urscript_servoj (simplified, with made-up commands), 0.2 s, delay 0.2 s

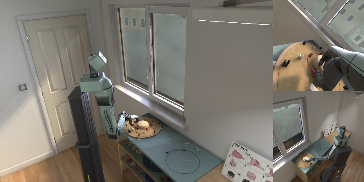R joints -83 9 83 -34 -55 42, 241 574 63, 19 11 -97, 63 75 21, 8, tips 22 37 128, 23 76 131, 8 53 90, -13 48 80. Torso joints 767. Base. Camera 435 -1442 1381, -7 91 -41, 100 5 -6
servoj([-1.4475, 0.1637, 1.4480, -0.5967, -0.9557, 0.7381])
rq_move(238)
set_thumb([0.022, 0.037, 0.128])
set_index([0.023, 0.076, 0.131])
set_middle([0.008, 0.053, 0.090])
set_ring([-0.013, 0.048, 0.080])
set_torso([0.767])
set_base([0.000, 0.000, 0.0000])

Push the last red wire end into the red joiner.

servoj([-1.3604, 0.0344, 1.6384, -0.5026, -1.0533, 0.7023])
rq_move(237)
set_middle([0.008, 0.053, 0.091])
set_ring([-0.013, 0.048, 0.079])
set_base([0.000, 0.000, -0.0001])
